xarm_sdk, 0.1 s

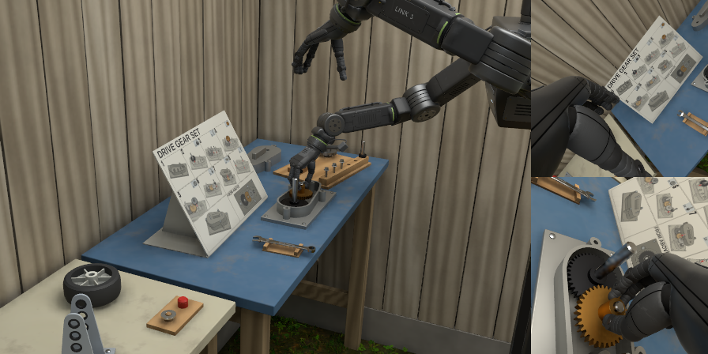R 604 -93 72, 2 1 -100, 73 69 3, 15, tips 12 26 104, 20 52 105, 5 54 105, -8 36 47, -18 35 42. L 512 320 503, 0 0 -100, -90 43 0, 81, tips 13 10 103, 18 -89 104, 3 -90 105, -11 -90 102, -24 -88 86. Base. Camera 357 1631 782, 19 -91 -37, -98 -21 2
right.set_servo_cartesian([604.1, -92.9, 71.8, 178.5, 0.5, 133.4])
right.set_gripper_position(156)
right.move_thumb(12.2, 25.6, 103.8)
right.move_index(19.7, 52.5, 104.6)
right.move_middle(4.8, 53.6, 104.7)
right.move_ring(-8.2, 36.3, 47.0)
right.move_little(-18.5, 35.3, 42.3)
left.set_servo_cartesian([512.2, 319.9, 503.4, -179.9, -0.2, -115.5])
left.set_gripper_position(850)
left.move_thumb(12.7, 10.3, 103.3)
left.move_index(17.7, -89.1, 104.2)
left.move_middle(3.3, -89.6, 105.2)
left.move_ring(-10.5, -90.1, 102.1)
left.move_little(-23.7, -87.9, 85.7)
base.move(0.0, 0.0, 0.0)

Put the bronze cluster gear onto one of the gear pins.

right.set_servo_cartesian([604.0, -92.4, 71.0, 178.7, 0.5, 133.8])
right.set_gripper_position(0)
right.move_thumb(14.3, 41.9, 98.7)
right.move_index(18.1, 42.6, 101.0)
right.move_middle(4.7, 45.8, 100.9)
right.move_ring(-8.3, 36.0, 46.9)
right.move_little(-18.2, 35.3, 42.3)
left.set_servo_cartesian([511.9, 320.2, 503.5, -180.0, -0.2, -115.5])
